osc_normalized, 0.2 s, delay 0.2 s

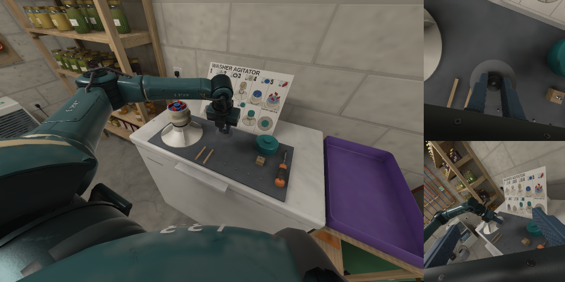R 401 -224 1223, 50 86 -7, 80 -49 -35, 110. L 529 210 975, 32 3 -95, 11 -99 0, 21. Camera 102 39 1351, 63 34 -70, 47 -88 0

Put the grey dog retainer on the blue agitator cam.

[0.000, 0.000, 0.000, 0.000, 0.000, 0.000, -1.00, -0.004, 0.229, 0.171, 0.000, 0.000, 0.000, 0.80]
